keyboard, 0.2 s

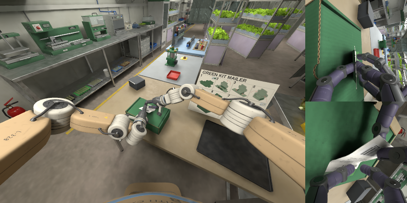R -26 499 466, -60 71 37, -78 -62 -7, 9, tips 0 -10 144, 0 15 147. L -48 478 412, 8 43 90, 23 -89 40, 0, tips 0 6 146, 0 -7 146. Base. Head 0 44. Camera 597, 0 70 72, 100 0 0

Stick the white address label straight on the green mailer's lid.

R> d3 w7 z9 thumb 0 -2 1
